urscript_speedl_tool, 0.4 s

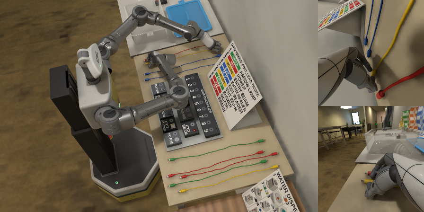R -275 1566 1390, -65 76 2, -9 -10 99, 5, tips 17 36 122, 19 67 124, 7 47 80, -11 44 72. L 207 1564 1481, 72 64 27, -35 0 94, 6, tips 17 -35 122, 19 -67 124, 7 -47 80, -11 -44 71. Base. Camera 2399, -10 83 55, 99 13 0

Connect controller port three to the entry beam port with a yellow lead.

speedl(in_tool([-0.008, -0.001, 0.008, 0.00, 0.00, 0.00]), a=5) # right
rq_move(255) # right
set_thumb([0.002, 0.012, 0.000]) # right
set_index([0.002, -0.013, -0.002]) # right
set_middle([0.000, 0.000, 0.000]) # right
set_ring([0.000, 0.000, 0.000]) # right
speedl(in_tool([0.012, 0.001, 0.009, 0.00, 0.00, 0.00]), a=5) # left
rq_move(254) # left
set_thumb([0.001, -0.011, -0.004]) # left
set_index([0.001, 0.012, -0.004]) # left
set_middle([-0.001, 0.000, -0.003]) # left
set_ring([0.000, 0.000, 0.000]) # left
set_base([0.000, 0.000, 0.000])
